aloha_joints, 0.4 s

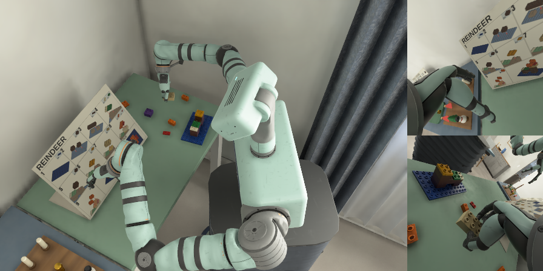R joints 4 75 -1 70 148 -108 -73, 340 -552 79, 1 -1 -100, 8 100 -1, 16, tips 14 19 91, 14 58 92, 6 37 53. L joints 75 14 -48 95 77 -133 118, 517 -56 229, 0 0 -100, -100 0 0, 81, tips 13 10 103, 18 -89 104, 3 -89 105. Torso joints 222. Base. Camera 237 546 1303, -3 -58 -81, -100 6 0
[1.309, 0.252, -0.840, 1.656, 1.337, -2.313, 2.058, 1.00, 0.013, 0.010, 0.103, 0.018, -0.089, 0.104, 0.003, -0.089, 0.105, 0.064, 1.305, -0.009, 1.216, 2.575, -1.885, -1.280, 0.20, 0.014, 0.019, 0.091, 0.014, 0.058, 0.092, 0.006, 0.037, 0.053, 0.222, 0.000, 0.000, 0.000]

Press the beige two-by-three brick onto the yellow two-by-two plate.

[1.309, 0.252, -0.841, 1.656, 1.337, -2.313, 2.057, 1.00, 0.013, 0.010, 0.103, 0.018, -0.089, 0.104, 0.003, -0.089, 0.105, -0.086, 1.383, 0.021, 1.482, 2.665, -2.089, -1.439, 0.01, 0.015, 0.029, 0.087, 0.016, 0.046, 0.087, 0.006, 0.037, 0.053, 0.222, 0.000, 0.000, 0.000]
